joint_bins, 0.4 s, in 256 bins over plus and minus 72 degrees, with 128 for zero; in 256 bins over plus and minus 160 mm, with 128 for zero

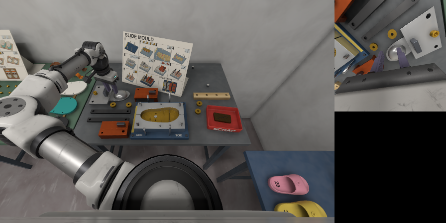R joints -69 99 100 80 -101 -82 12, 755 296 91, -1 0 -100, 36 93 0, 35. Torso joints 648. Base. Head 0 54. Camera 243 0 609, 58 0 -81, 0 -100 0

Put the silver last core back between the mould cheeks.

144 123 131 87 126 124 124 82 129 128 128 128 128 128
